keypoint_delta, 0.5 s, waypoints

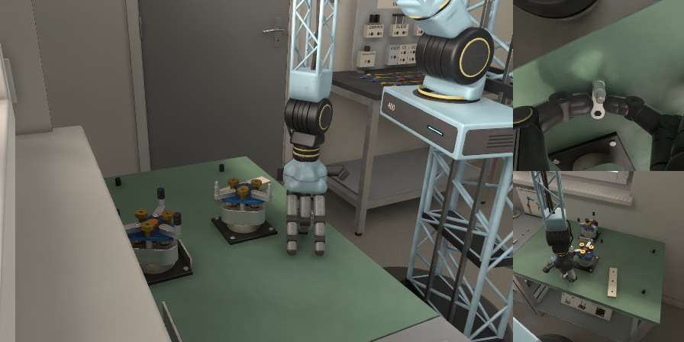R 119 558 963, 0 100 -4, -1 -4 -100, 11, tips 0 -18 157, 30 113 166, 0 15 159, -30 113 166. Base. Camera 562, 1 40 92, 100 -2 0

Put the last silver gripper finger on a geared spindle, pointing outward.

R495475502500499488502500509t500511494i500487508m500482490r500487508 B500500500
